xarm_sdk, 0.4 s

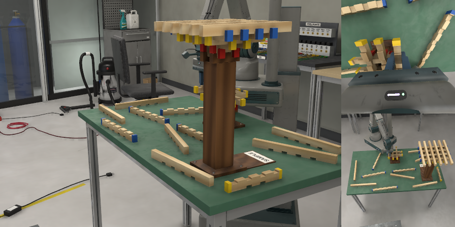R 200 356 938, 0 0 -100, 68 -73 0, 17. Base. Camera -80 2083 1293, 23 -94 -26, -97 -24 -1
arm.set_servo_cartesian([199.7, 356.2, 937.6, -179.8, -0.1, 42.8])
arm.set_gripper_position(134)
base.move(0.0, 0.0, 0.0)

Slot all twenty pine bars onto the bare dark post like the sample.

arm.set_servo_cartesian([200.8, 356.4, 927.4, -179.8, -0.1, 42.8])
arm.set_gripper_position(2)
base.move(-0.1, 0.0, 0.0)
